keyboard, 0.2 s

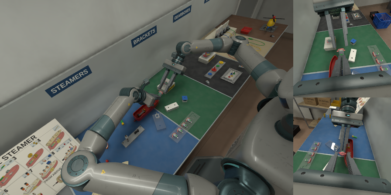R 31 638 602, -50 68 -53, -72 2 70, 36. L -4 670 566, 49 71 51, 72 0 -69, 5. Base. Camera 786, -8 76 65, 99 11 0

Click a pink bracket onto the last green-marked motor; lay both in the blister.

R> w1 L> d1 x4
